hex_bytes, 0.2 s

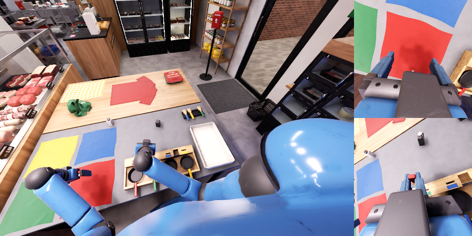R -174 621 331, -18 67 72, 98 19 6, 15. L -537 702 165, -10 97 24, 93 0 37, 94. Base. Camera 820, 0 77 64, 100 0 0

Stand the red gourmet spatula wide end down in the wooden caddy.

75772E7A980B807662FFF800800800800800800000800800800
